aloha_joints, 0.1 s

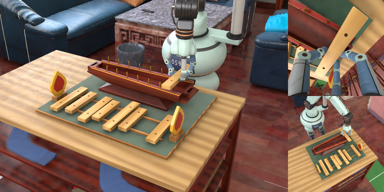R joints -22 28 93 -4 53 -66, 483 197 148, 0 -1 -100, -1 100 -1, 32, tips 0 -33 147, 12 12 145, -17 13 144. Torso joints 289. Base. Camera 1544 682 711, -75 -45 -49, -52 85 1
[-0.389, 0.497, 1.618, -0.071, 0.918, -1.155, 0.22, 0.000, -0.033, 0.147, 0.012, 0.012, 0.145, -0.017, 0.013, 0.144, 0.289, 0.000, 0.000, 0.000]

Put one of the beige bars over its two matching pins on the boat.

[-0.394, 0.496, 1.628, -0.085, 0.911, -1.148, 0.12, 0.000, -0.021, 0.144, 0.008, 0.004, 0.142, -0.014, 0.008, 0.143, 0.289, 0.000, 0.000, 0.000]
